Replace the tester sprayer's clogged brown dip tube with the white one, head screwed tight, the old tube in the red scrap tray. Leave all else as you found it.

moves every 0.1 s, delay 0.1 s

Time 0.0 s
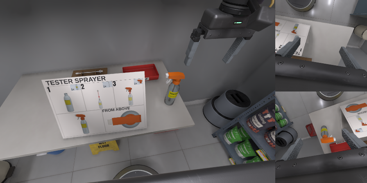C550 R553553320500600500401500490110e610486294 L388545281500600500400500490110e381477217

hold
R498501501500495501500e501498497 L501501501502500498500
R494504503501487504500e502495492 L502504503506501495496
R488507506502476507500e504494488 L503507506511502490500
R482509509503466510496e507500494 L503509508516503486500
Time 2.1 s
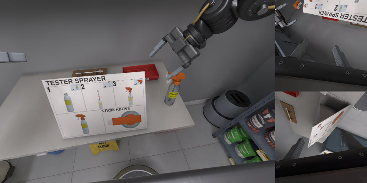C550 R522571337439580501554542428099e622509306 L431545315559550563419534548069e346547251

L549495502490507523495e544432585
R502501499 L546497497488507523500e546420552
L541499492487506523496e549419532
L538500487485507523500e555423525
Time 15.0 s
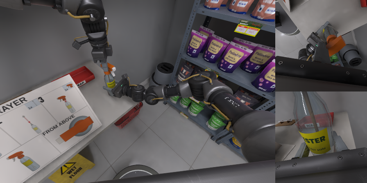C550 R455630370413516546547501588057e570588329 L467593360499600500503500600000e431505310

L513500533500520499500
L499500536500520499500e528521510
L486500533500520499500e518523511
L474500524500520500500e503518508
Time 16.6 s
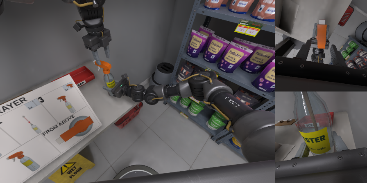C550 R455630370413517546547500588057e570588329 L461585367500600501554499584054e432505310

hold
L500506500
L500512501500500500496
L500519501
L500521501500500500495
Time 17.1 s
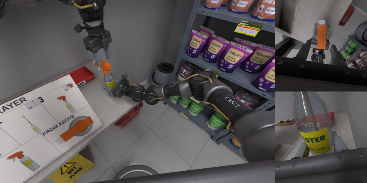C550 R455630370413517546547500588057e570588329 L461587367500600500554500584053e432506311

L500519500
L500513500
L500507500
hold
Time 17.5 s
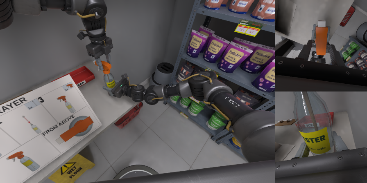C550 R455630370413517546547500588057e570588329 L461595367500600500554500584048e430511313

hold
L500500500500500500465
hold
hold
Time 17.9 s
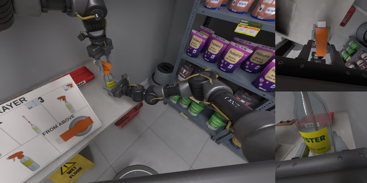C550 R455630370413517546547500588057e570588329 L461595367500600500554500584044e430511313

hold
hold
hold
L499500500500496500500
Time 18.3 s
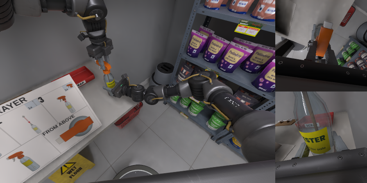C550 R455630370413517546547500588057e570588329 L461595367500600500554500584023e430511313

L499500500500477500500
L500500501500456500500
L500500501499444500500e500507503
L500500500500442500500
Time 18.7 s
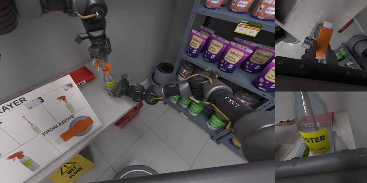C550 R455630370413517546547500588057e570588329 L461595367500600500516500599023e429513314

L500500500500442501500e500501500
L500500500500442501500e501498499
L499500500500442500500e501498500
L500500500500445501500e500499499
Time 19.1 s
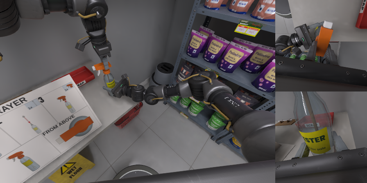C550 R455630370413516546547499588057e570588329 L461595367500600500431500572023e429514315

L500499500500465500500
L500498500500486500500
L500498499
hold
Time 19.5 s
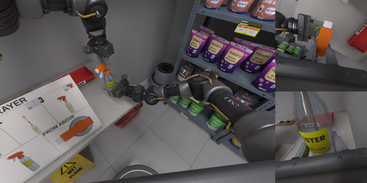C550 R455630370413517546547500588057e570588329 L461595367500600501412500548023e429514314

hold
L500499500499500500500
hold
L500500500
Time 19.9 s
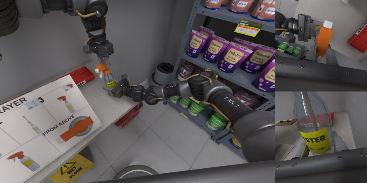C550 R455630370413517546547500588057e570588329 L461594367500600500412500548023e429514314

hold
R500501501499500499504 L499498500
L500495500
R500501501499500500510 L500489499
L500483499e505486493
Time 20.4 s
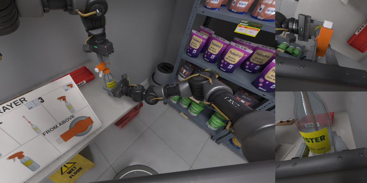C550 R455631370413517546547500588067e570588329 L461592367500600500412500548023e430513314

R500498500500500500515 L499476495e501481490
R500498499 L498472486e494476487
R501496499 L496470475e483470481
R501493498 L492472463e474469477
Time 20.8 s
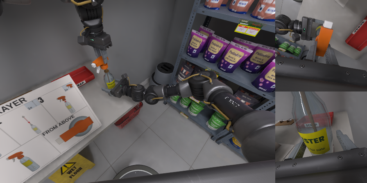C550 R455630370413517546547500588082e570588329 L460582362500600500412500548023e427503308

R503485498e506487505 L490474455500500500500e466471474
R505476497 L490475450e467470470
R506466497500500501497 L490475448e469471467
R507460496501500502500 L491475447e470476468
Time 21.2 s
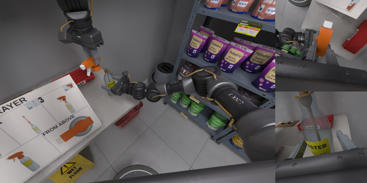C550 R457621369413517546547500588081e574581331 L456572343500600501412500548023e414491296

R506457497503500505488 L491476448e471482470
R504458498504500507500 L491477451e474484471
R502463499505500509481 L492481458
R501468499505499509500 L494485468
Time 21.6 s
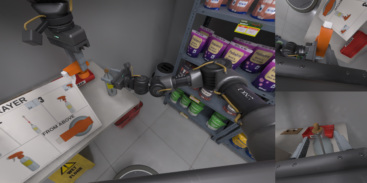C550 R459604369412507547547500588055e578576333 L453563324500600501412500548023e403484285

R501478500504499507483 L497491479
R501485501 L499496491
R500492501
L500500501
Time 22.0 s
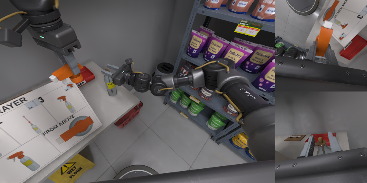C550 R459598369412500547547500588038e579575332 L452560318500600500412500548023e400483281

hold
hold
R500500499
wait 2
R500501498500500500489
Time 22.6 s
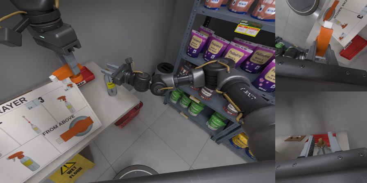C550 R459597368412500547547500588038e579575332 L452560318500600500412500548023e401483281

R500501496500500500472
hold
hold
hold
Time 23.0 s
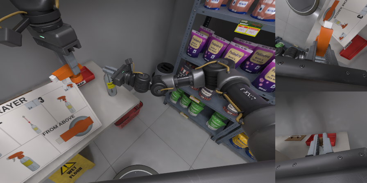C550 R459598367412500547547500588011e580576332 L452560318500600500412500548023e401483281

hold
R500496500
R500489500
R500477500
R500467499e503475505
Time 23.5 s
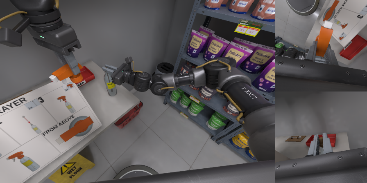C550 R459593368412500547547500588011e580573333 L452560318500600500412500548023e401483281

R500454499e504465506
R500445499e506457505
R500441500e506455503
R501439500e506453501 Le500499500
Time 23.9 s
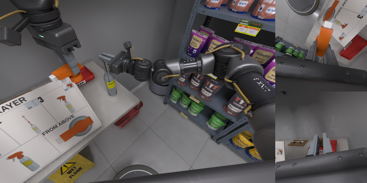C550 R459576367412500547547500588011e582561334 L452560318500600500412500548023e401483281

R502440500501500499500e506451498
R506446500502500497500
R516464503505500492500
R529482505508499487500
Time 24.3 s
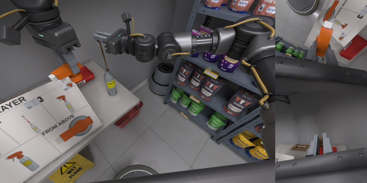C550 R462551368412503547547494588011e587538333 L452559318500600500412500548023e401482281

R543507507508497481500
R554523509507497478500e541476482
R560532509504497478500e541483481
R560534509501497480500e539487480
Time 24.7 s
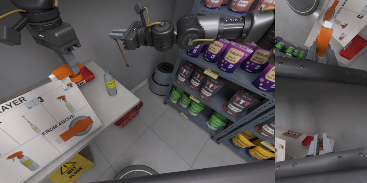C550 R482559371414523545539473588011e602529326 L452560318500600500412500548023e401483281

R559535507498497482500e535491480
R560536507496497482500e532492480
R557533506495498485500e529497482
R554530506496499489500e527502483
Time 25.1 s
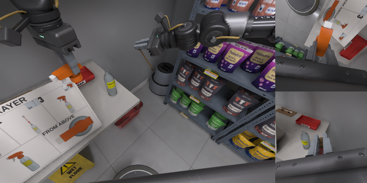C550 R506573374420544540529469591011e616526318 L452560318500600500412500548023e401483281

R543524505497499493500
R531517504498500496500
R515508502
hold
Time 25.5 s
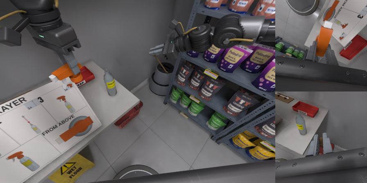C550 R519580376423550539526470592011e623529314 L452560318500600500412500548023e400483281

R499500500
hold
hold
B500500502
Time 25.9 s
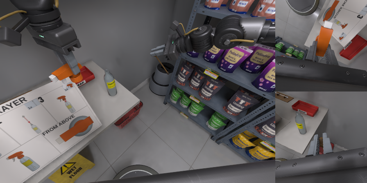C550 R519580376423551539526470592011e623529314 L452560318500600500412500548023e401483281

B501500508
B503500517
B505500526
R498500501 B506500535
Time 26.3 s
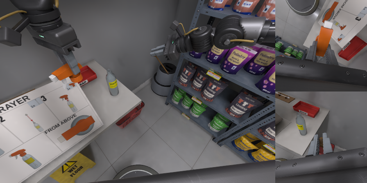C550 R519580376423550539526470592011e624529313 L452560318500600500412500548023e401483282

R498500501 L498500500 B507500543
R498500500 B509500551
B511501558
L499500500 B511501565
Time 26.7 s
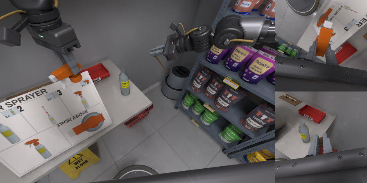C550 R519580376423550539526470592011e623529314 L452560318500600500412500548023e400483281

R498500501 L498501501500499500500 B512501570
B513501575
B514501578
B515501583
